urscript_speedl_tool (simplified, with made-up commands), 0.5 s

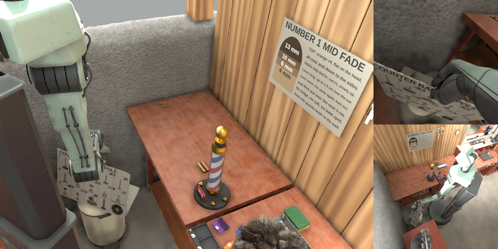R -427 1171 1071, -36 91 -19, 36 33 87, 0, tips 19 48 149, 31 63 150, 8 65 149, -14 52 68. Base. Camera 1836, 3 64 77, 100 -5 0

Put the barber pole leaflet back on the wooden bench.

speedl(in_tool([0.010, -0.073, -0.039, -0.20, 0.00, -0.07]), a=5)
rq_move(255)
set_thumb([0.000, 0.000, 0.000])
set_index([0.000, 0.000, 0.000])
set_middle([0.000, 0.000, 0.000])
set_ring([0.000, 0.000, 0.000])
set_base([0.000, 0.000, 0.000])
